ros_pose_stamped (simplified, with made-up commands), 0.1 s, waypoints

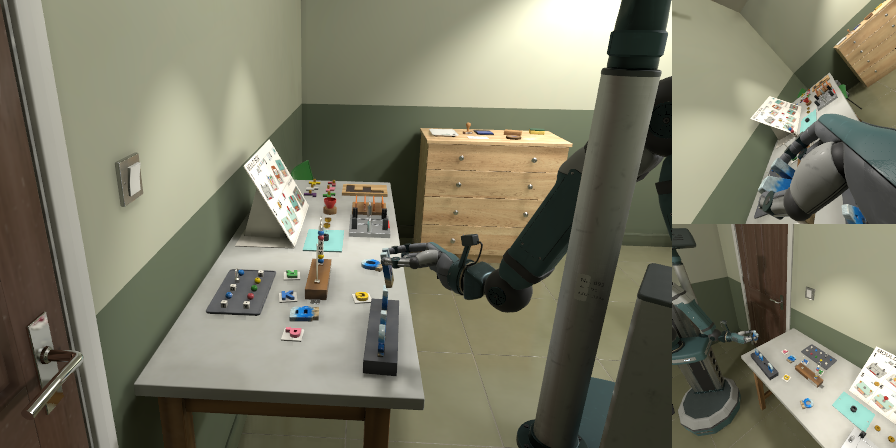R 136 544 235, -43 90 -8, 90 43 -6, 25, tips 15 19 124, 15 72 125, 7 44 63. Base. Camera -653 99 635, 76 55 -35, 59 -80 2
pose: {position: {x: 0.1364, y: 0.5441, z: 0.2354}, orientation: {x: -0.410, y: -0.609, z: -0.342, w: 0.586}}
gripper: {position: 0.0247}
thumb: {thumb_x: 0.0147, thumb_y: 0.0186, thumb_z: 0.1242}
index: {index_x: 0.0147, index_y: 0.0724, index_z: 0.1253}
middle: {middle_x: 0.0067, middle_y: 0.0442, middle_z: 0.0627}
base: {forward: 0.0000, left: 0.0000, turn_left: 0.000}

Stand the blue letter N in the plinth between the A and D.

pose: {position: {x: 0.1355, y: 0.5439, z: 0.2357}, orientation: {x: -0.410, y: -0.612, z: -0.341, w: 0.583}}
gripper: {position: 0.0101}
thumb: {thumb_x: 0.0162, thumb_y: 0.0379, thumb_z: 0.1203}
index: {index_x: 0.0170, index_y: 0.0552, index_z: 0.1209}
middle: {middle_x: 0.0067, middle_y: 0.0442, middle_z: 0.0626}
base: {forward: 0.0709, left: -0.0002, turn_left: -0.004}
